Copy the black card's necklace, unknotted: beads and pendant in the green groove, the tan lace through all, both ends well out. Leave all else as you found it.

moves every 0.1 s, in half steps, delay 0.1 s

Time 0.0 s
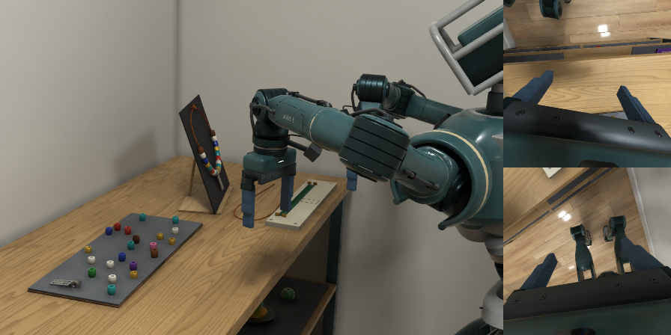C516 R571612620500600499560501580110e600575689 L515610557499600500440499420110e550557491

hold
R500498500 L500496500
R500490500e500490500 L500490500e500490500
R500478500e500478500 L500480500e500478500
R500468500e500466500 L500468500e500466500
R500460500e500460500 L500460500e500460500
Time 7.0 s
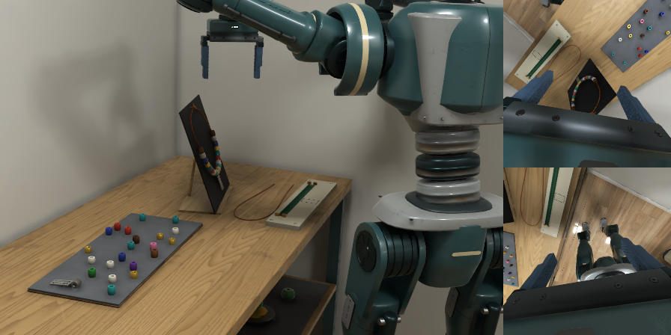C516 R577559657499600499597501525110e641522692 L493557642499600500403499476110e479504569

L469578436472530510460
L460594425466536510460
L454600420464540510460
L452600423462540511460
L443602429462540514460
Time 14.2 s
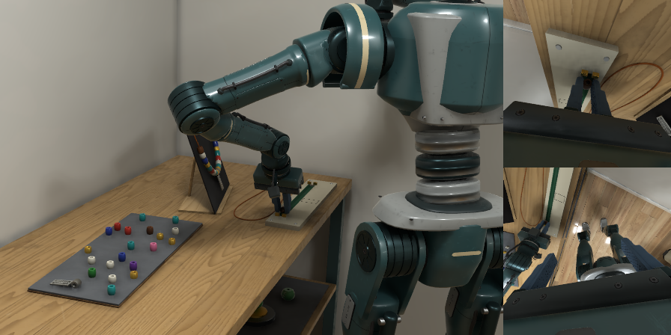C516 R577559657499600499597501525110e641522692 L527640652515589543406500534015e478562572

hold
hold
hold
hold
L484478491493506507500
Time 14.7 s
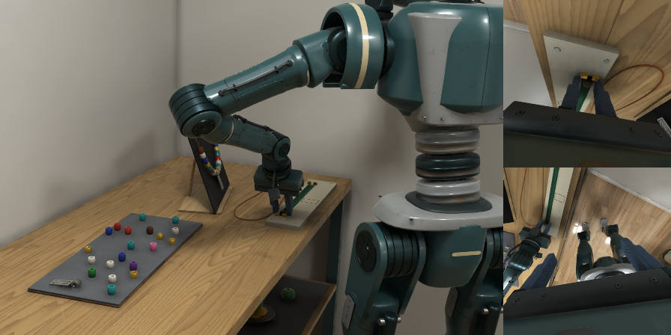C516 R577559657499600500597501525110e641522692 L527641651515589543406499534025e478562572

L467454483485514516500
L447450472478522526500
L433462463472526534506
L426478459468528538500
L426492459468530538500
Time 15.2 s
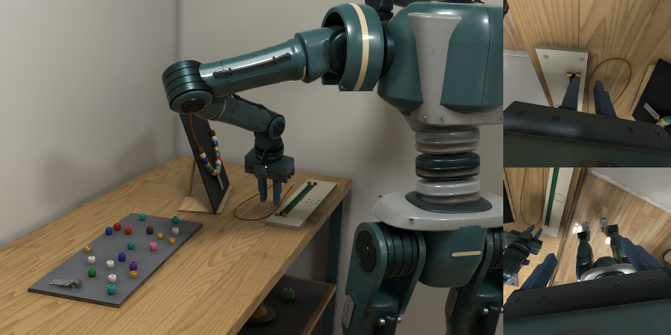C516 R577559657499600500597501525110e641522692 L516631646503596527413489548025e474550574

L425500458468530538500
L425502458468528541500
L426502459469528539500
L426502459468530538500
L425500458468530538500
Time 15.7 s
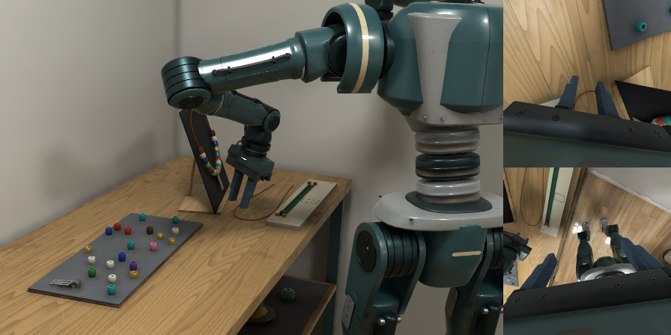C516 R577559657499600500597501525110e641522692 L496630634472596501435480574031e474550576

L428500458469528539500
L426500459469528539500
L426502459468530538500
L428504458468530538500
L432508459470528538500
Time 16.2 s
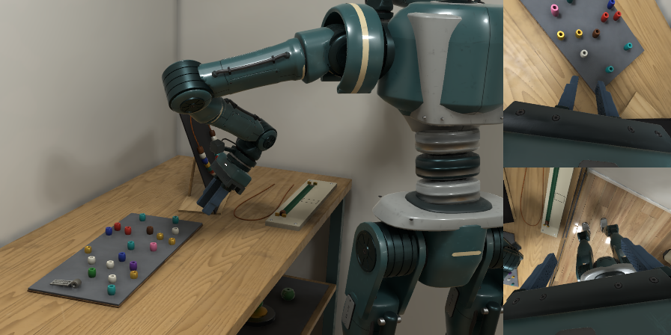C516 R577559657499600499597501525110e641522692 L476631623438577487464488593031e474552576

L445510468477522531500
L462510479484516520500
L480506489491508510500
hold
L500500500
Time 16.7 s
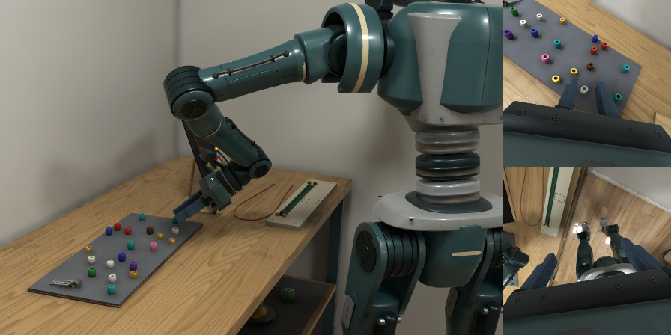C516 R577559657499600499597501525110e641522692 L463633616419558486483500599031e475555575

hold
L500504500
L500524500
L500542500
L500540500
L497526500
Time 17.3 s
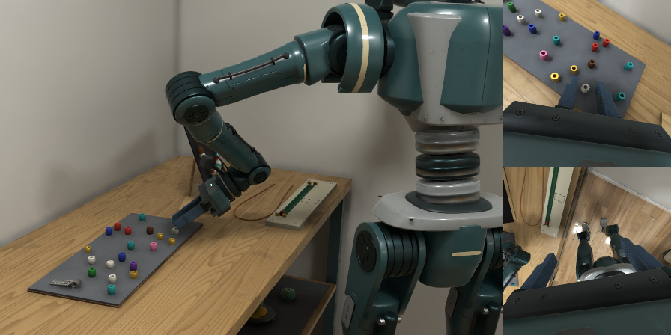C516 R577559657499600500597501525110e641522692 L463637616419557486483500599031e476558575

hold
hold
L500502500500500500482
hold
hold
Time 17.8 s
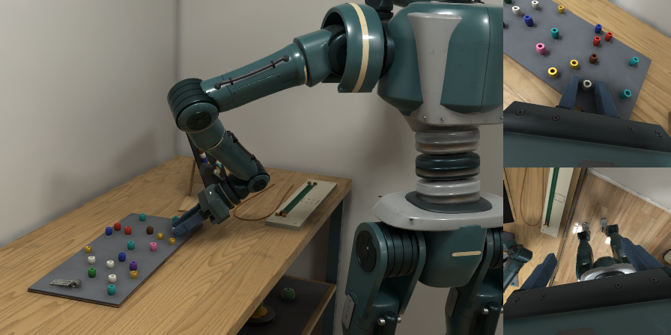C516 R577559657499600500597501525110e641522692 L463641616419557486483500599025e477561575

hold
hold
hold
L514476508507494493500
L533454520513488482500
L551448533523480472500
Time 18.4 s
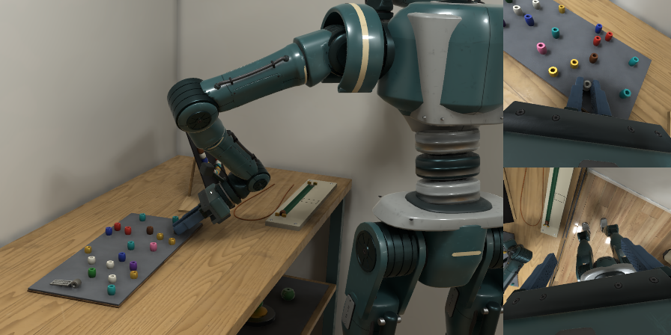C516 R577559657499600500597501525110e641522692 L464639616421559486481499598015e477559575

L567460540530474465500
L575478545532470462500
L576494548532470459500
L574500547532470459500
L575500545534472460500
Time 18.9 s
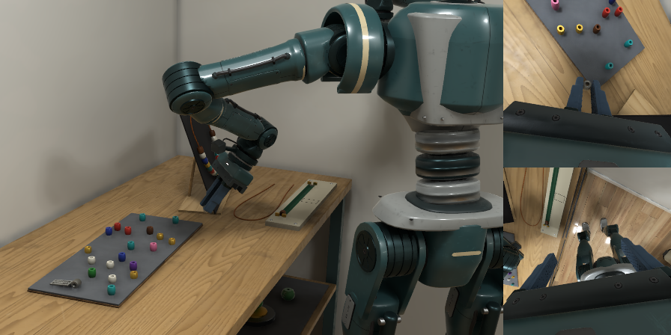C516 R577559657499600500597501525110e641522692 L482631627447584490457483589015e474552576

L577500544534472460500
L575500545532472459500
L575500545532472459500
L575500545534472460500
L575500545534470460500
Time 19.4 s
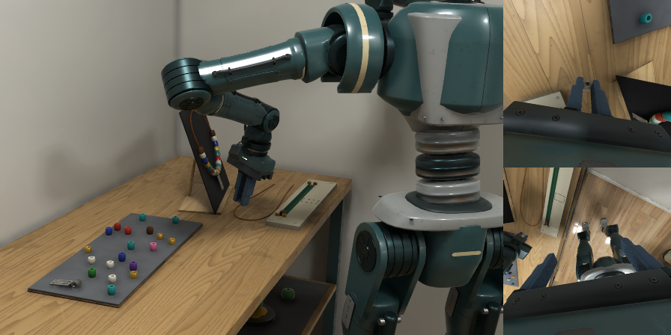C516 R577559657499600500597501525110e641522692 L502631639482598509429481567015e474550575

L575500545532470459500
L577506546534472460500
L572512542532474462500
L559516533526478469500
L541516524518484478500
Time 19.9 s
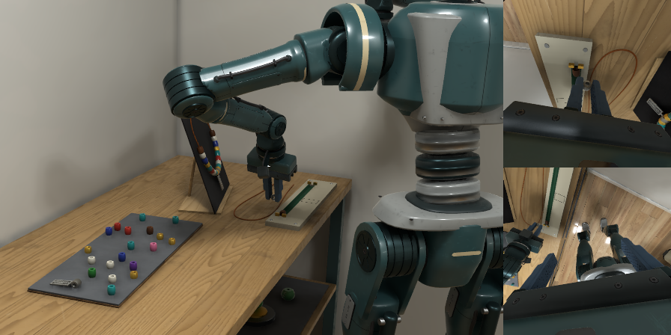C516 R577559657499600499597501525110e641522692 L522632651511592538409494541015e475555573

L522510512511492488500
hold
hold
hold
L499516501
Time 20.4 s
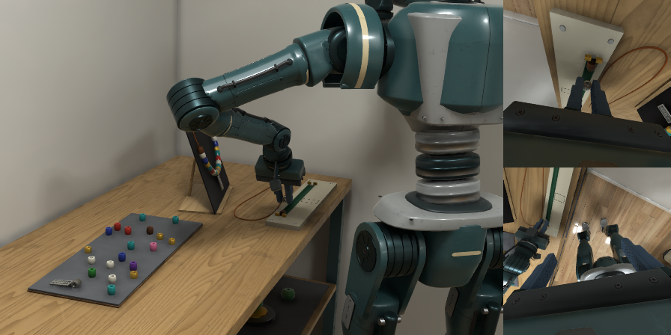C516 R577559657499600500597501525110e641522692 L528634654517587547406500534015e477560572

L500530503
L501530501
L500524500500500500510
L500514500
L500506500
